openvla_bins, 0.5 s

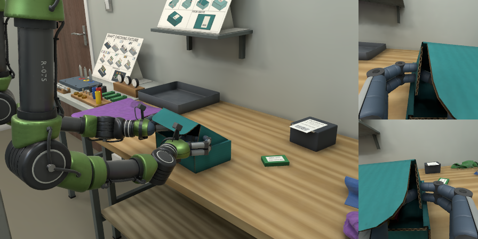R 82 63 1181, 80 -21 56, 60 26 -76, 4, tips 0 -9 127, 12 12 130, -12 13 132. L -29 6 1345, 84 -19 51, 55 27 -79, 0, tips 0 7 127, 12 -9 129, -12 -9 130. Base. Camera 575, -4 -94 -35

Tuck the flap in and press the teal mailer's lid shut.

100 133 99 124 127 120 27 128 124 130 128 129 129 128 129 128 128 128 128 128 128 128 1 128 128 128 128 127 128 128 128 128 128 128 128
